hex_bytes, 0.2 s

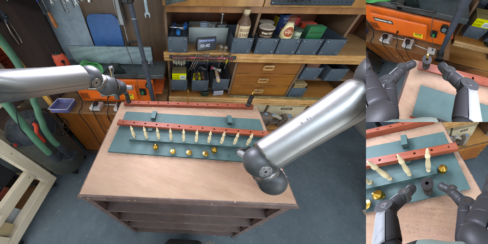R 278 560 344, 19 63 75, 97 0 -24, 41, tips 0 -30 145, 23 103 129, 0 29 147, -23 101 130. L -321 504 690, -11 64 76, 99 0 15, 41, tips 0 30 145, 23 -102 129, 0 -29 147, -23 -103 129. Base. Head 3 48. Camera 647, 0 74 67, 100 0 0

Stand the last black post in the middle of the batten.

7F080787C8057FE80AABC800800800800800800800800800800800800801807801800800800AB3800800800800800800800800800800800800800800800800800
